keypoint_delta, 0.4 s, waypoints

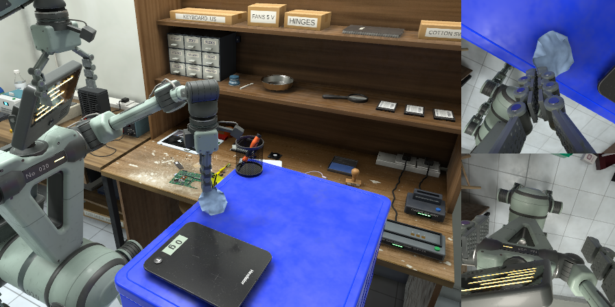R -372 279 794, 0 100 0, -46 0 -89, 116. L -64 500 759, 0 100 0, 25 0 -97, 1. Camera 838, 0 48 88, 100 0 0

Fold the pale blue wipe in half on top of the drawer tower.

R500500500 L502516497499500506501500498
